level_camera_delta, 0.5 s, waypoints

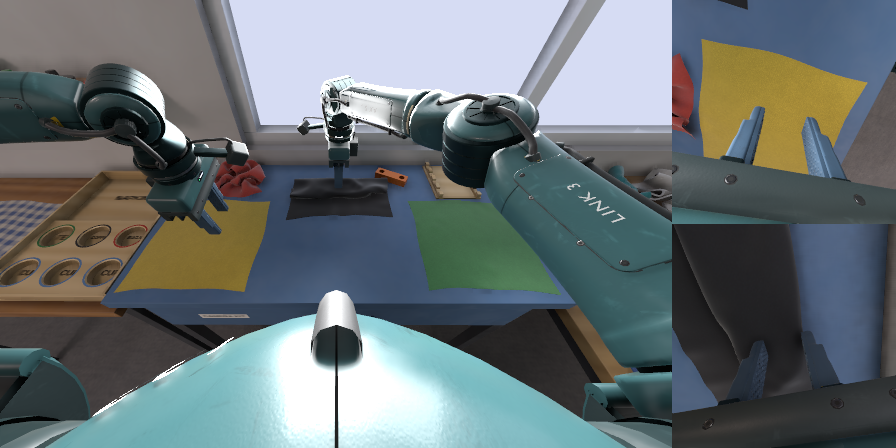R 6 378 498, 0 100 1, 0 -1 100, 36. L -218 300 280, -1 99 17, -1 17 -99, 40. Base. Head 0 49. Camera 1210, 0 75 66, 100 0 0

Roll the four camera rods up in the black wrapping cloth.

R500500481500500500491 L500500500 B500500500
